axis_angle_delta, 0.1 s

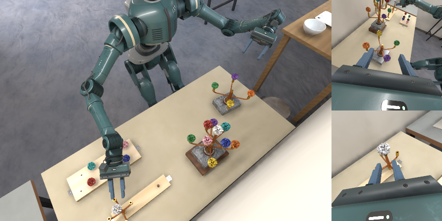R 606 -670 132, 70 -49 -52, -57 -82 0, 30. L 538 208 270, 14 -86 -49, -99 -16 1, 70. Base. Camera 834 -591 945, -42 33 -85, 65 76 -3

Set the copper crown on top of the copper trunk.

right position: 0.0 0.0 -0.1; rotation: -0.85 -0.41 0.33 0.1
base: 0.0 0.0 0.0
